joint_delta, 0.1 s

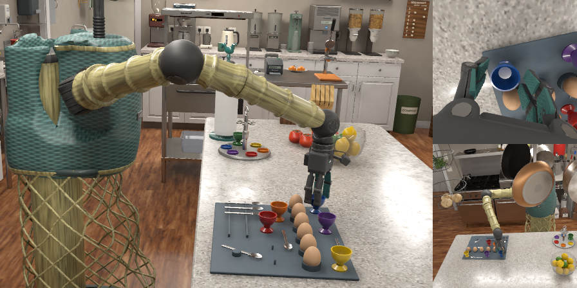R joints 116 38 44 84 -64 -66 54, 855 -313 62, -1 0 -100, -37 -93 0, 66. Torso joints 687. Base. Camera 751 -1898 665, -13 95 -28, 99 15 4

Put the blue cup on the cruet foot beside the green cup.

R502501499505496505504476 B500500500
